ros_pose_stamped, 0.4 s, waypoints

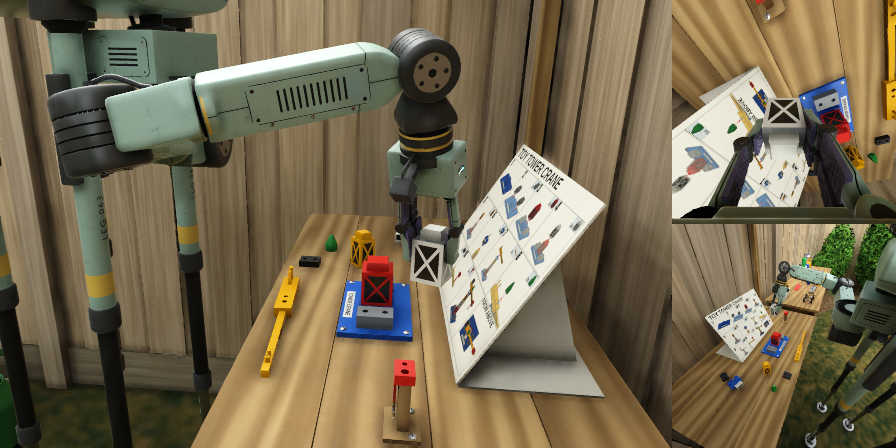R 673 -153 923, 8 28 -96, -97 25 0, 43. Base. Camera 744 -834 1173, -28 91 -31, 96 29 1
pose: {position: {x: 0.6729, y: -0.1534, z: 0.9233}, orientation: {x: -0.605, y: 0.783, z: 0.088, w: 0.116}}
gripper: {position: 0.0428}
base: {forward: 0.0000, left: 0.0000, turn_left: 0.000}

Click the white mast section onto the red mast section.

pose: {position: {x: 0.5832, y: -0.0354, z: 0.9196}, orientation: {x: -0.739, y: 0.657, z: 0.112, w: 0.097}}
gripper: {position: 0.0331}
